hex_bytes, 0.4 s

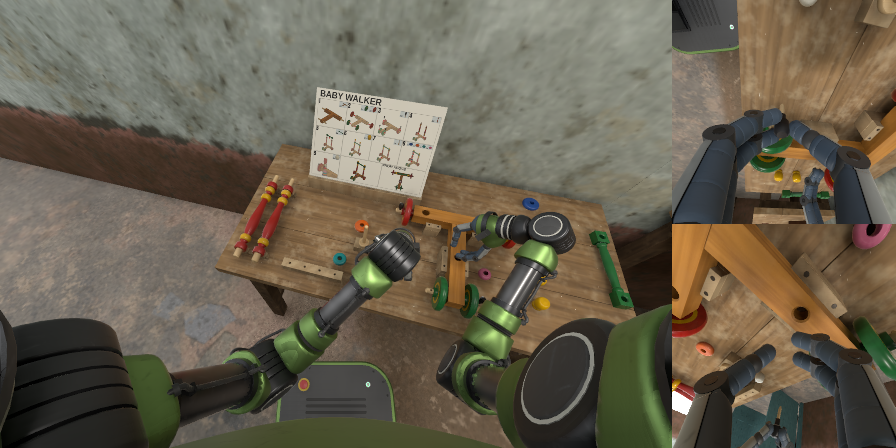R 355 704 366, -31 95 4, 53 21 -83, 16, tips 0 -17 146, 12 16 147, -12 16 147. L 184 681 295, 28 96 -1, 17 -4 98, 6, tips 0 12 145, 12 -11 147, -12 -11 146. Base. Head 0 57. Camera 841, 0 84 54, 100 0 0

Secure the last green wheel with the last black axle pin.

803803800800800800DFA8008008008008008008008008005127C99A292480CA97FFF800800800800800800800800800800800800800800
